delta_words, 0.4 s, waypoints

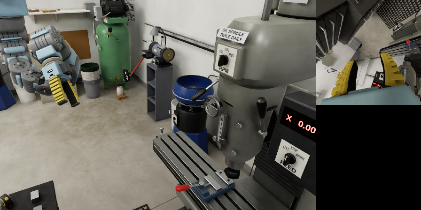R -292 358 683, 43 72 -54, 16 53 83, 62. Base. Camera 1869, 0 47 88, 100 -1 0

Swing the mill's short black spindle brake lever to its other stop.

R right 1 up 1 close 1 B502566500
